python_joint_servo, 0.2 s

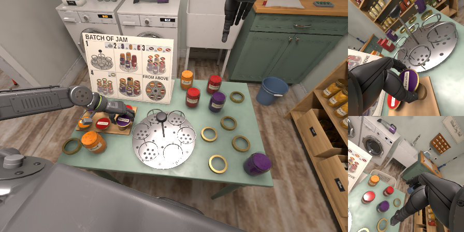R joints 133 11 -115 83 99 -67 70, 566 16 406, 0 0 -100, 100 0 0, 81, tips 13 -10 103, 18 89 104, 3 90 105, -11 90 102, -24 88 86. L joints 38 89 -68 113 107 -33 -50, 388 338 62, 0 0 -100, -57 82 0, 58, tips 13 -4 104, 20 -75 105, 5 -74 105, -8 -34 53, -18 -33 48. Torso joints 791. Base. Camera 121 25 600, 54 17 -82, 30 -95 0
right.servo_j([2.313, 0.187, -2.009, 1.455, 1.724, -1.168, 1.215])
right.gripper.move(0.081)
right.move_thumb(0.013, -0.010, 0.103)
right.move_index(0.018, 0.089, 0.104)
right.move_middle(0.003, 0.090, 0.105)
right.move_ring(-0.011, 0.090, 0.102)
right.move_little(-0.024, 0.088, 0.086)
left.servo_j([0.657, 1.545, -1.187, 1.970, 1.862, -0.571, -0.864])
left.gripper.move(0.058)
left.move_thumb(0.013, -0.004, 0.104)
left.move_index(0.020, -0.075, 0.105)
left.move_middle(0.005, -0.074, 0.105)
left.move_ring(-0.008, -0.034, 0.053)
left.move_little(-0.018, -0.033, 0.048)
torso.move(0.791)
base.move(0.000, 0.000, 0.000)

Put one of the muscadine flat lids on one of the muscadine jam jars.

right.servo_j([2.311, 0.186, -2.009, 1.452, 1.724, -1.168, 1.213])
left.servo_j([0.750, 1.394, -1.130, 2.043, 1.566, -0.701, -0.480])
left.gripper.move(0.055)
left.move_thumb(0.013, -0.006, 0.104)
left.move_index(0.020, -0.074, 0.105)
left.move_ring(-0.008, -0.034, 0.054)
left.move_little(-0.018, -0.033, 0.049)
